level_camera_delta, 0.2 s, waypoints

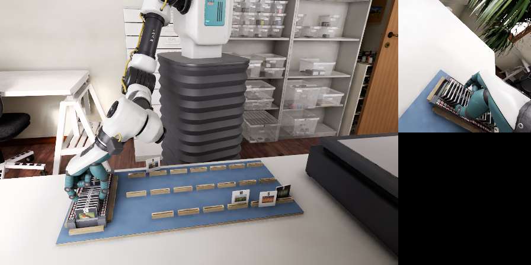R -260 401 529, 0 100 0, -98 0 -20, 27, tips 15 17 124, 15 75 125, 7 43 69, -10 41 61, -22 39 56. Base. Camera 460, 1 39 92, 100 -2 0

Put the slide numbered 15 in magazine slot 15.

R500503500500501501485t500504500i500496500m500500500r500500500l500500500 B500500500
